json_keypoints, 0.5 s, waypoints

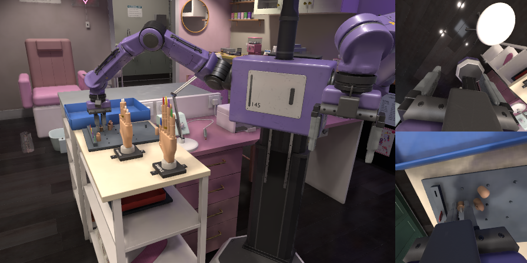R 277 -718 33, 0 0 -100, -86 51 0, 16. L 504 248 244, 0 0 -100, 0 -100 0, 94. Base. Camera 1115 268 475, -81 -47 -35, -51 86 2
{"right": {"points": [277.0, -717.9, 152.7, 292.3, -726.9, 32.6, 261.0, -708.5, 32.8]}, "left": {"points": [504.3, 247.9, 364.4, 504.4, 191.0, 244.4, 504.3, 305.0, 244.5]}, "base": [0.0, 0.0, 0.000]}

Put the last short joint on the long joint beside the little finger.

{"right": {"points": [286.1, -695.2, 202.0, 294.6, -700.1, 82.0, 277.1, -689.7, 82.1]}}
